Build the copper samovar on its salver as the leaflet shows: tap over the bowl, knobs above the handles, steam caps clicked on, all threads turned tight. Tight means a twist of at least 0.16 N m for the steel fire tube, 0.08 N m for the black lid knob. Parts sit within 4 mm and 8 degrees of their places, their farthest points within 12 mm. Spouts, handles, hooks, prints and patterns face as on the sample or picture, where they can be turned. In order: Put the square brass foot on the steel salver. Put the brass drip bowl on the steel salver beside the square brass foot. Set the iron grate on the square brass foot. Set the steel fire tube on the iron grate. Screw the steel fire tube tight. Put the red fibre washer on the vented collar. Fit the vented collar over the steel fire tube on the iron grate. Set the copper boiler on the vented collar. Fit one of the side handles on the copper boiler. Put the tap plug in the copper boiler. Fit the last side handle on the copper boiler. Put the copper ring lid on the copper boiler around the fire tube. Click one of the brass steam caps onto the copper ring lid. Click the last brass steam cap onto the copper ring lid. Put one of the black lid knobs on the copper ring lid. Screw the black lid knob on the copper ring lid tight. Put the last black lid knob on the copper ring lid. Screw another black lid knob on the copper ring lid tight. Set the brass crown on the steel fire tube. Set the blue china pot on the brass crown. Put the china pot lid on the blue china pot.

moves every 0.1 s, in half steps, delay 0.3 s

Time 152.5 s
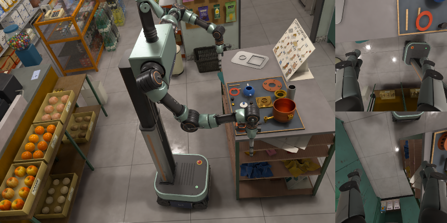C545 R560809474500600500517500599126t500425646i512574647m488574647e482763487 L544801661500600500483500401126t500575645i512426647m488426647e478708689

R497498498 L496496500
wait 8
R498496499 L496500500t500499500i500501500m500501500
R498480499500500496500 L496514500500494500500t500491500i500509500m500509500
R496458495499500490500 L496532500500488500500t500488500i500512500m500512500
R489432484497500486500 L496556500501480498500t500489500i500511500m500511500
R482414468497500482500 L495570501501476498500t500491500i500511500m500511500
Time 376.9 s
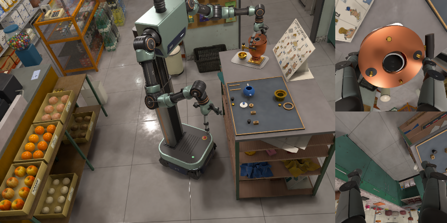C545 R514781496525596485552500585126t500425646i512574647m488574647e434761534 L621801709498600495419495442125t500579644i512436648m488437648e544738723

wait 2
Lt500489504i500504501
Lt500495502i500502500m500502500
Lt500501500i500499500m500499500
Lt500502499i500498500m500498500
Lt500502498i500496500m500496500
Lt500503498i500495500m500495500
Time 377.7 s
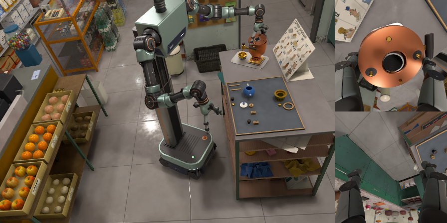C545 R514781496525596485552500585126t500425646i512574647m488574647e434761534 L621801709497600494419495442126t500579644i512436647m488437648e544738723

Lt500509494i500486495m500481494
Lt500511492i500483492m500472488
Lt500505496i500485493m500469485
Lt500500499i500491495m500484491
Lm500498498
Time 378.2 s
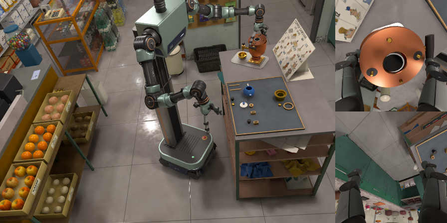C545 R514781496525596485552500585126t500425646i512574647m488574647e434761534 L621801709497600495419495442126t500586639i512426646m488432648e544738724

Lt500498501m500505502
Li500499499
hold
Lm500501501
hold
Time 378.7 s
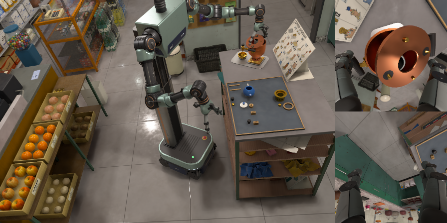C545 R514781496525596485552500585126t500425646i512574647m488574647e434761534 L622801709497600495419495442126t500588637i512414639m488412638e544738724

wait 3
L496478502497500505500
L494460506
L494452506
L493458503
L496470500
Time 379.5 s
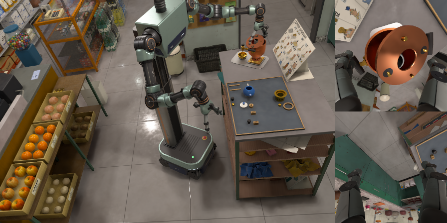C545 R514781496525596485552500585126t500425646i512574647m488574647e433761534 L622799709495600493419492442126t500588637i512414639m488414639e545738723

L497484501
hold
hold
hold
hold
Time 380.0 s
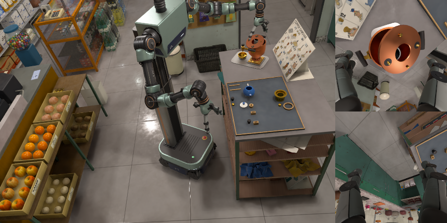C545 R514781496525596485552500585126t500425646i512574647m488574647e433761534 L621792710495600493419492442126t500588637i512414639m488414639e545734727

L494498499501508498500
L491498495503518495500
L490498494508532491500
L486500492509542489500
L485500491510548487500
